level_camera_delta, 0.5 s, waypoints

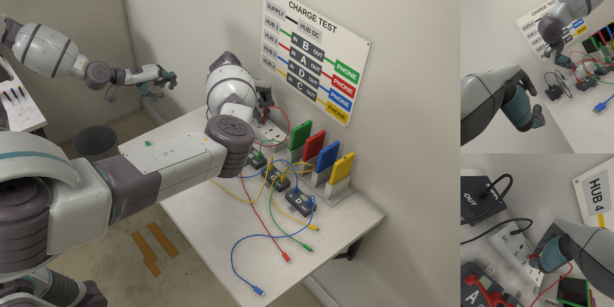R 117 998 1122, 29 88 -37, 71 6 70, 1, tips 26 42 154, 25 72 155, 9 54 82. L -227 952 1202, 53 82 21, -77 57 -30, 13, tips 24 -34 133, 26 -82 135, 9 -54 93. Base. Camera 1882, 0 73 69, 100 0 0

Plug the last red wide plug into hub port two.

R502504502499506501499t502520494i504479492m500500500 L500500500500500500501t500500500i500500500m500500500 B499500500
